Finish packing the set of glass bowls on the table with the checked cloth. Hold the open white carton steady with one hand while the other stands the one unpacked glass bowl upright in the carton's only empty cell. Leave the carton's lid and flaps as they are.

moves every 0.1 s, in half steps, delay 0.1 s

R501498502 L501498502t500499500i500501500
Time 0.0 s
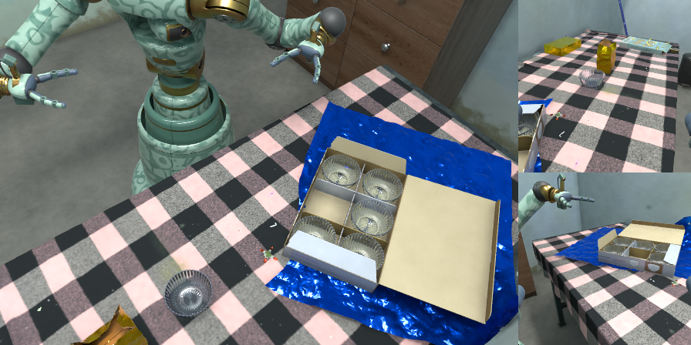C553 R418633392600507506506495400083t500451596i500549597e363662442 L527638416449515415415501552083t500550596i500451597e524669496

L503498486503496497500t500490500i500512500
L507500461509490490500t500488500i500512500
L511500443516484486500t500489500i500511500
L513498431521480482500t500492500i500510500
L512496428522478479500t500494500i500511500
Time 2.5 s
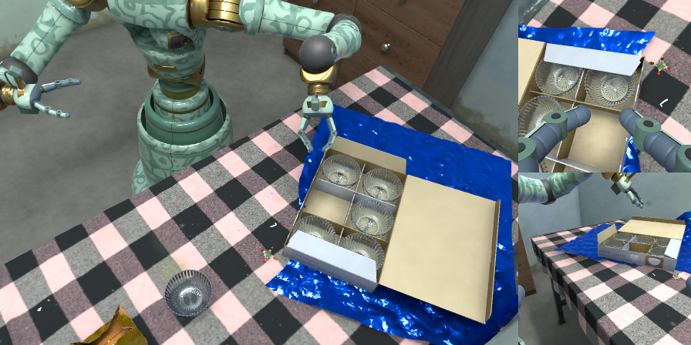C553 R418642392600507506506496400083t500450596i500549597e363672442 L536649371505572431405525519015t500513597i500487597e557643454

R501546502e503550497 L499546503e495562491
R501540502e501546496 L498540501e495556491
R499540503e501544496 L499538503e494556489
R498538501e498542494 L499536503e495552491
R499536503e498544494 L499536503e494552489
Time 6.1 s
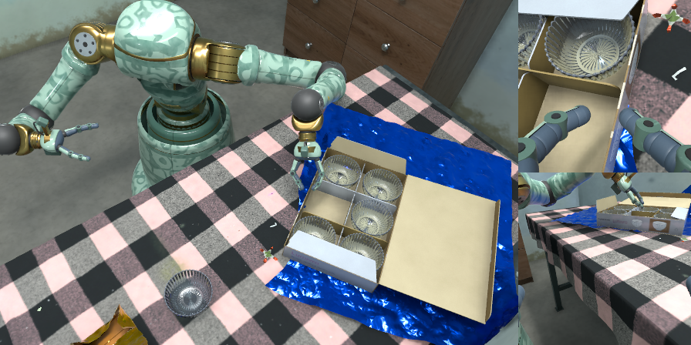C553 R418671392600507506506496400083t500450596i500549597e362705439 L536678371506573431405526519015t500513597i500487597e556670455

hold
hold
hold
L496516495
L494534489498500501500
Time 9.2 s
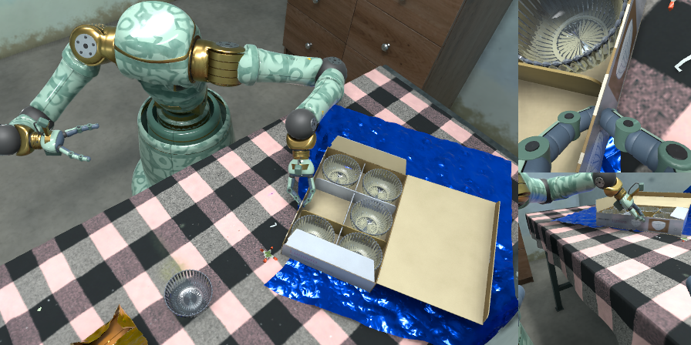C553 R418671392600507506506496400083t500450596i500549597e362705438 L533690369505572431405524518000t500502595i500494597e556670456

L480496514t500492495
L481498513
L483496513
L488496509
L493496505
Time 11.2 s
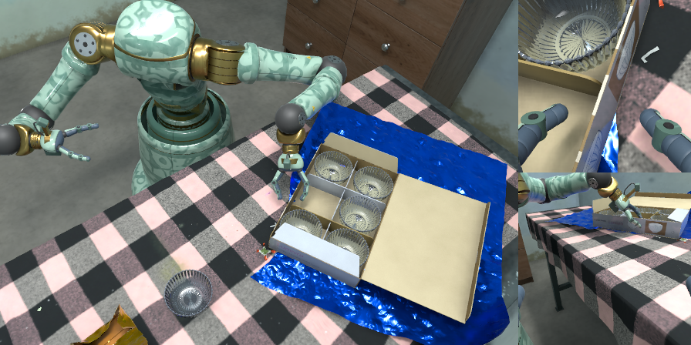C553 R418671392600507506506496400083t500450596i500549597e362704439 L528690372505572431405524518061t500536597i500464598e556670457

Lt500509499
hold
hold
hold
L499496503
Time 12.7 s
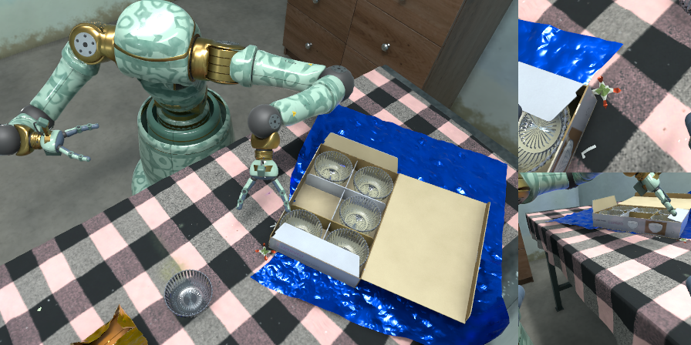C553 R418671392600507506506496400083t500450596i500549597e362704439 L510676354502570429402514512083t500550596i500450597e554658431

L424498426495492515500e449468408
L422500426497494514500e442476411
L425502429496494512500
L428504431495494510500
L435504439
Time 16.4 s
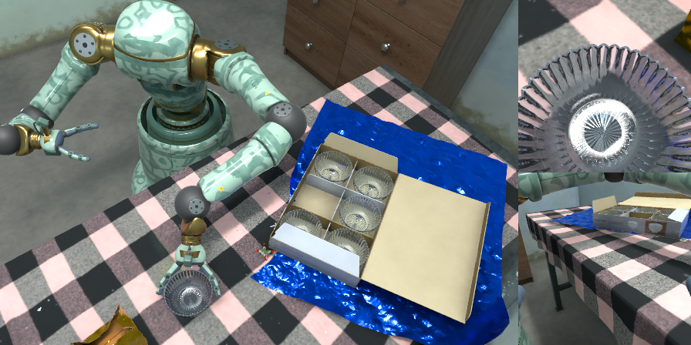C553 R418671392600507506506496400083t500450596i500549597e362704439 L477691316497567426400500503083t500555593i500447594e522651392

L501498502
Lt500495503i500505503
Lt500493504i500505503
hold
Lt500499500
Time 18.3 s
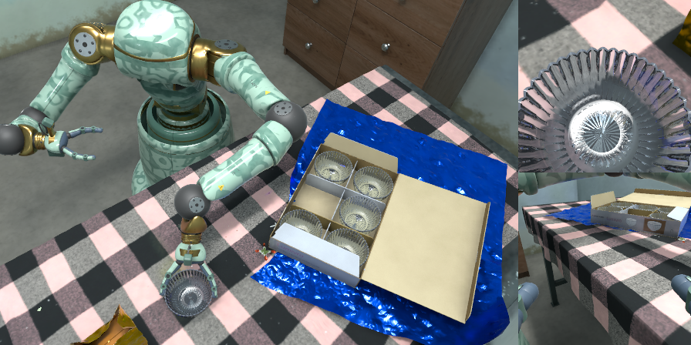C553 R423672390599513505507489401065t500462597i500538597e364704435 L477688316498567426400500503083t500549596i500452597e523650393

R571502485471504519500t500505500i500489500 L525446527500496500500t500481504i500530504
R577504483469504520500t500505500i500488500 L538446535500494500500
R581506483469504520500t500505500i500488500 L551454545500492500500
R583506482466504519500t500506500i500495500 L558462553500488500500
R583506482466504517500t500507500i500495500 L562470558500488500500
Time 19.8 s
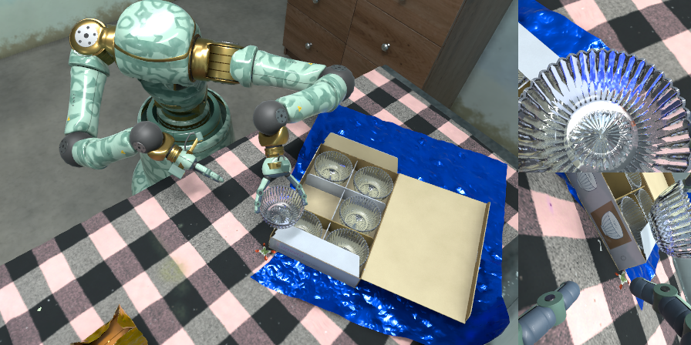C553 R493679373586541468521417449027t500481596i500519597e407693406 L524670356518567428403500476083t500549596i500452597e555661436

R588518478467492508500 L559502555500490500500e509538560
R577518478469492507500 L552502549500492500500
R567518480472492506500 L548504544500494500500
R555518482479492506500 L539506537500496500500
R545518484482492504500 L530510530
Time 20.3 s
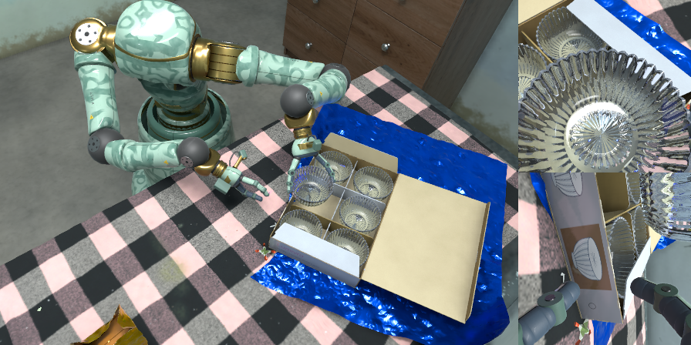C553 R515685366586536463529407476027t500481596i500519597e423688406 L539671369523567429405500469083t500549596i500452597e556671451

R532518488486494503500 L520512520
R521514492490496502500 L512512515
R511506496 L505508509
hold
hold
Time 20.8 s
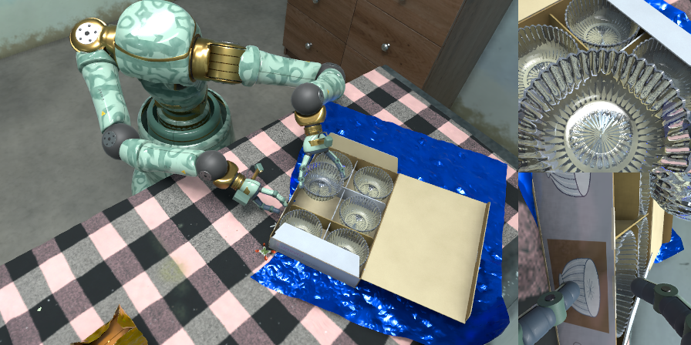C553 R522689363586535464532406486027t500481596i500519597e429685406 L544675373523567430405500469083t500549596i500452597e555674455

hold
hold
hold
R496496506 L496496501
hold
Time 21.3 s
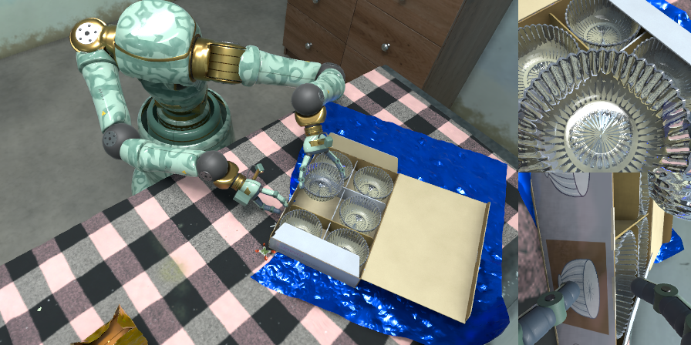C553 R521689363586535464532406486027t500481596i500519597e428686406 L543675373523567430405500469083t500549596i500452597e555674455

hold
hold
R502502499501500502500
R506504498e508484497
R506506500499498503500e505476492
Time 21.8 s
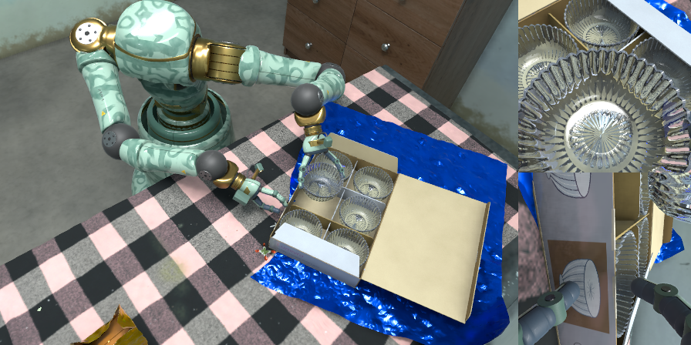C553 R521689363586536464533407486027t500481596i500519597e428685406 L543675373523567430405500469083t500549596i500452597e555674455

R504506499e502472489
R504506499501500502500e504476492
R502506499e504480494
hold
hold
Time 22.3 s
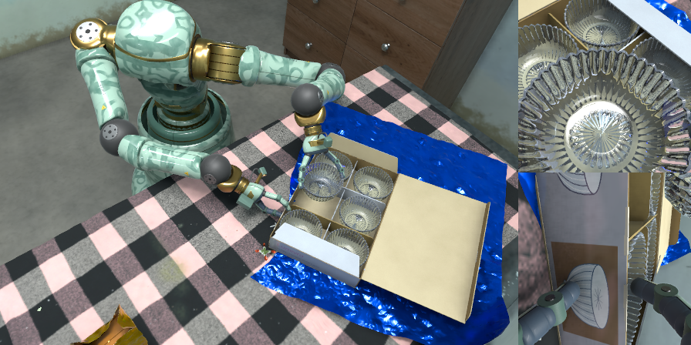C553 R523691362586537464534407486027t500481596i500519597e429679404 L543675373523567430405500469083t500549596i500452597e555674455

R498498505
hold
hold
Rt500504500i500495500
hold
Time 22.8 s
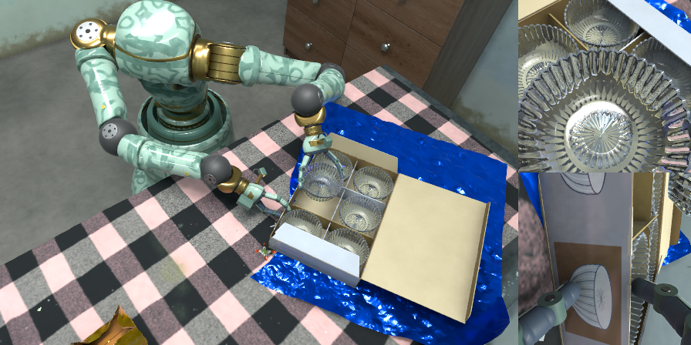C553 R523691362586537464534407486027t500481596i500519597e429679404 L543675373523567430405500469083t500549596i500452597e555674455

Rt500504500i500495500
Rt500504500i500495500
Rt500504500i500500499
Rt500505500
Rt500505500
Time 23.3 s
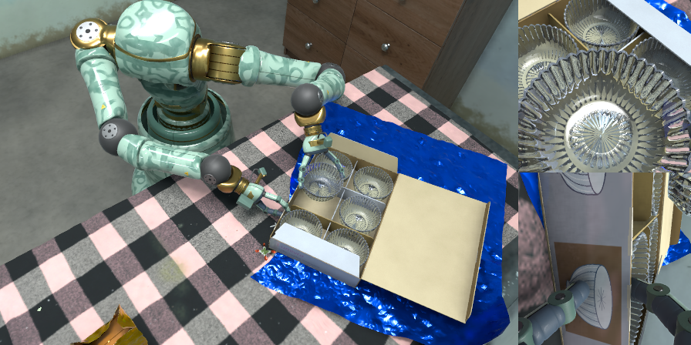C553 R523691362586537464535407486018t500487597i500516597e429679404 L543675373523567430405500469083t500549596i500452597e555674455

R499498503500500500500t500506500
Rt500506499i500499500
Rt500507499i500499500
Rt500508499i500499500
hold
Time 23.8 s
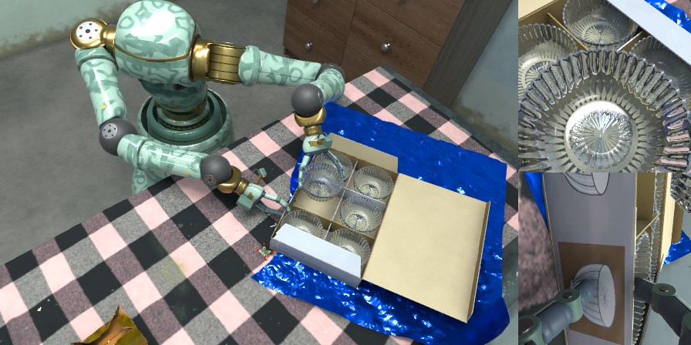C553 R523691362585538464535407486017t500491598i500519597e429679404 L543675373523567430405500469083t500549596i500452597e555674455

Rt500507498
Rt500507496i500491497
Rt500510495i500484495
Rt500511494i500481493
hold
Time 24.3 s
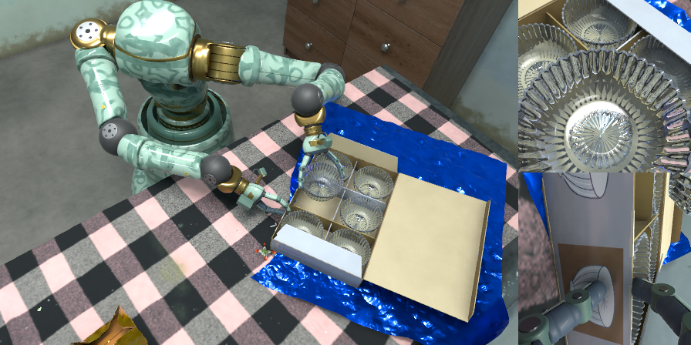C553 R523691362586538464535407486009t500497595i500517597e429679404 L543675373523567430405500469083t500549596i500452597e555674455

Ri500482493
hold
hold
L498510501
L499524498499498498500
L499530498
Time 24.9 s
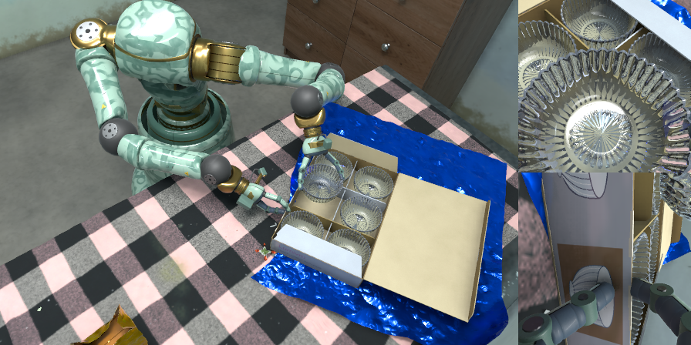C553 R523691362586538464535407486006t500500593i500517597e429679404 L543678372524567430405500468083t500549596i500452597e555675456

L499530498500498500500
L498530501e499500509
L498526501e501494508
L499522503e499496504
L499520503
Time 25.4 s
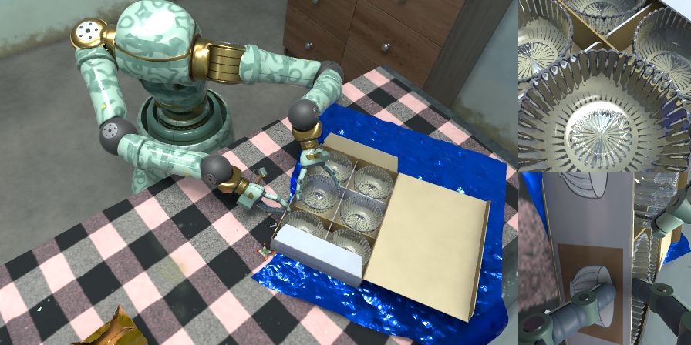C553 R523691362586538464535407486006t500501593i500517597e429679404 L543686372524567430405500467083t500549596i500452597e555675458

L499516503498498501500
L499514503
L498510501
L498506501
hold
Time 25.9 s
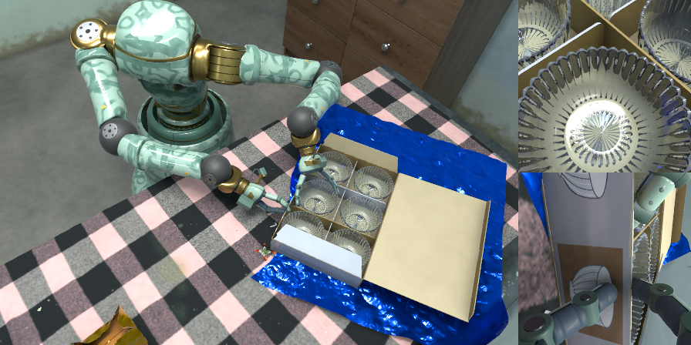C553 R523691362586538464535407486004t500502592i500517597e429679404 L543690372525566429406499466083t500549596i500452596e554676460

hold
Rt500502499
hold
hold
hold
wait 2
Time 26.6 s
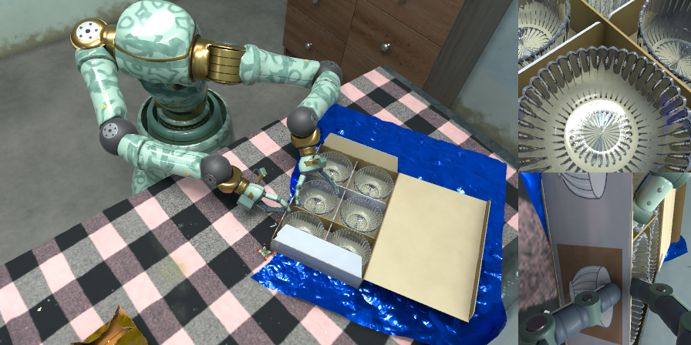C553 R523691362586537464535407486003t500502592i500517597e429679404 L543690372525566429406499467083t500549596i500452596e554676460

hold
L499502503t500489503i500518504
Lt500498500i500503501
Lt500502500i500498500
Lt500503499i500497499
Lt500503499i500497499
hold
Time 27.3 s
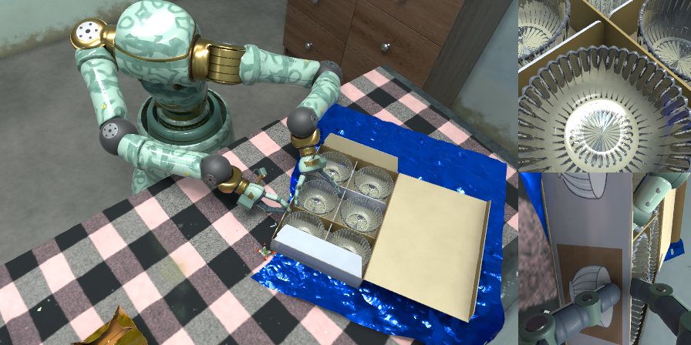C553 R523691362586537464535407486003t500502592i500517597e429679404 L543690372525567430406499466083t500552595i500448595e554676460

L499500503t500502499
hold
Lt500502499
hold
L497494503
L497486503
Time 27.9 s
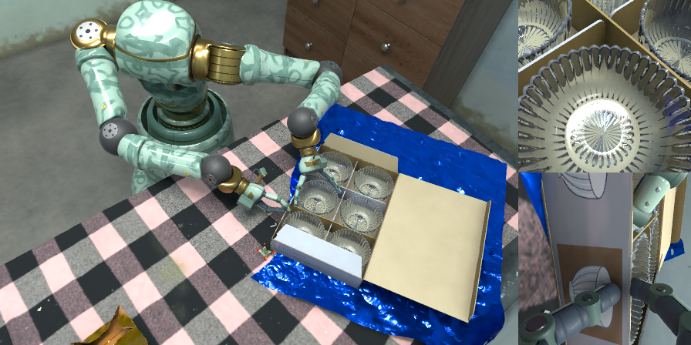C553 R523691362586537464535407486003t500502592i500517597e429679404 L543690372525567430406499466083t500554594i500447595e554676460

L496472506t500502498
L496460508t500501499
L497450510t500499500
L498440511t500499501
L498430513t500499501
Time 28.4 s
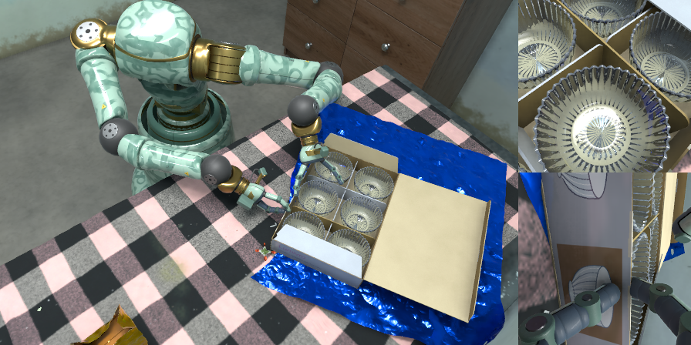C553 R523691362586537464535407486003t500502592i500517597e429679404 L543679374525567430406499466083t500554593i500447595e555675457

L501424519
L504426522
L506438521
L504456518e502486489
L502476510e501486497
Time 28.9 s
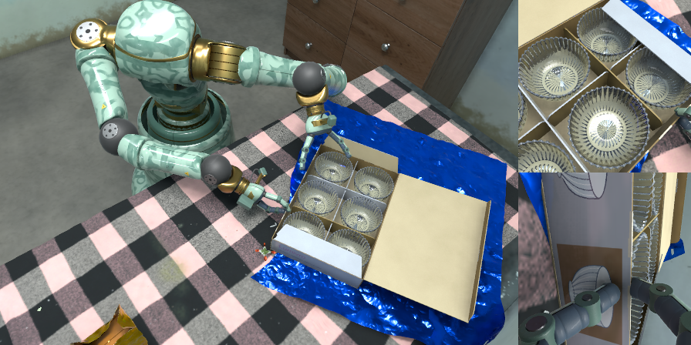C553 R523691362586537464535407486003t500502592i500517597e429679404 L544663378524567430406499467083t500554594i500447595e556673453

Le500492500
hold
hold
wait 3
Rt500497501i500486495
Rt500487504i500495498
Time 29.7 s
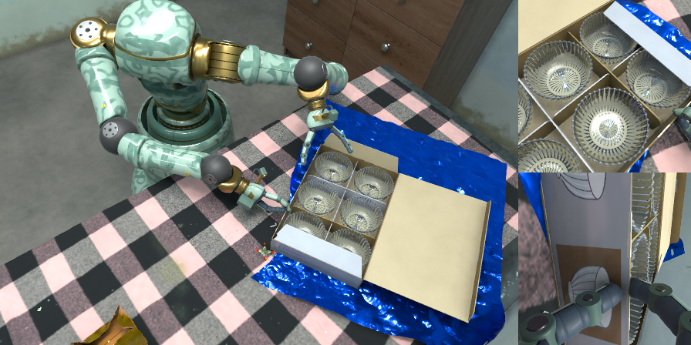C553 R523691362586537464534407486002t500503592i500516597e429679404 L544662378525567430406499467083t500554594i500447595e556672453

Rt500478505i500503500
Rt500479504i500504500
Ri500503500
Rt500495500
hold
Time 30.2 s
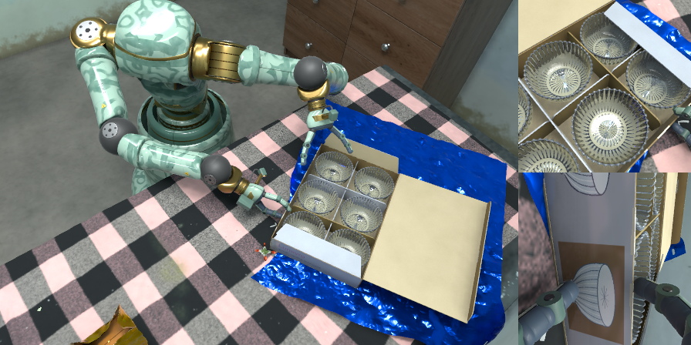C553 R523691362586537464535407486030t500479597i500521597e429679404 L544662378525567430406500467083t500554594i500447595e556672453

hold
R495488504
R489476506
R478468510
R466466512
R452466515
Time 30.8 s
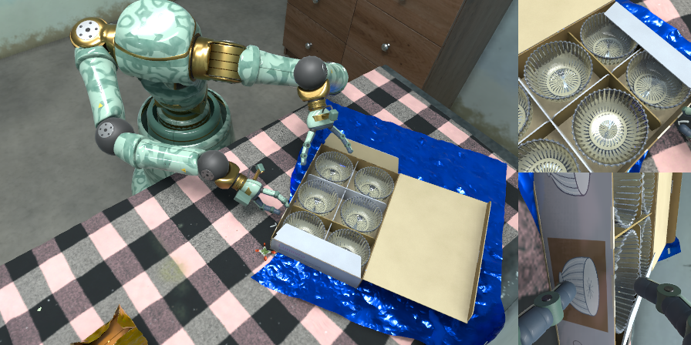C553 R520687364586537464535407486031t500479596i500521597e424678402 L544662378525567430406499467083t500554594i500447595e556672453

R440466516
R429466515
R423468517
R432472517
R445480512
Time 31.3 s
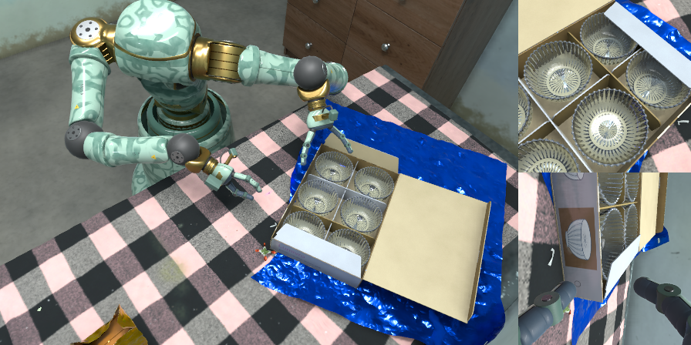C553 R503678367586537464535407486031t500479596i500521597e406678400 L544662378525567430406499467083t500554594i500447595e556672453

R467488508
R487494505
hold
hold
hold
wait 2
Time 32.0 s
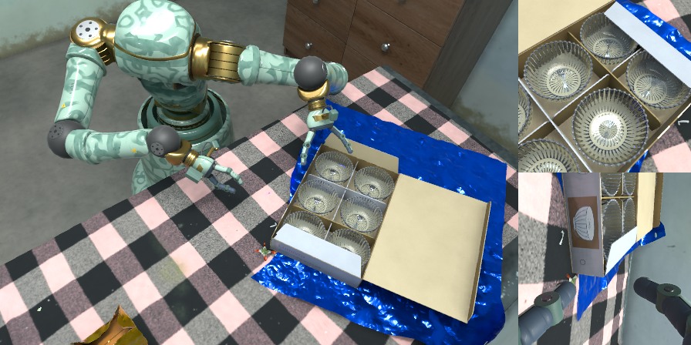C553 R497676368586537464535407486031t500479596i500521597e402678400 L544662378525567430406499467083t500554594i500447595e556672453

R498500501
hold
hold
R501498502
hold
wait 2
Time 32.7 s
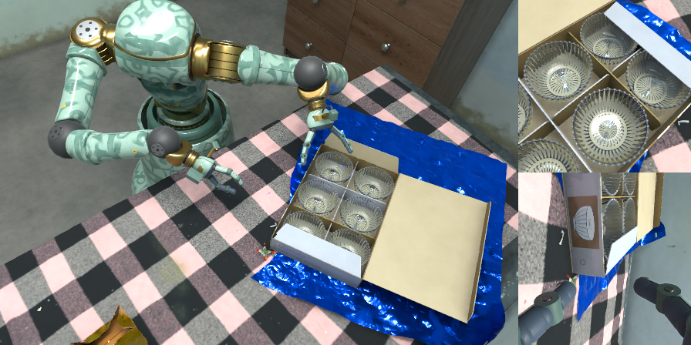C553 R497676368586537464535407486031t500479596i500521597e402678400 L544662378525567430406499467083t500554594i500447595e556672453

hold
hold
hold
hold
hold
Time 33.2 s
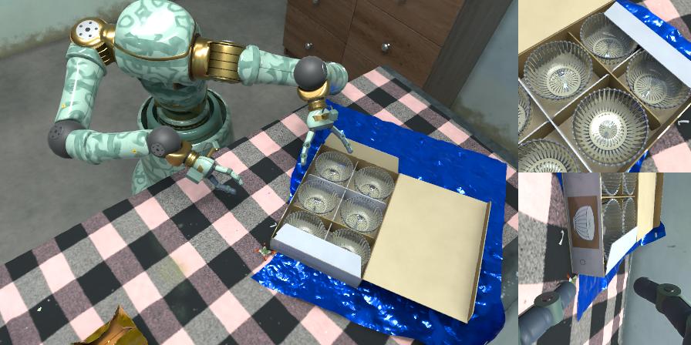C553 R497676368586537464535407486031t500479596i500521597e402678400 L544662378525567430406499467083t500554594i500447595e556672453

done
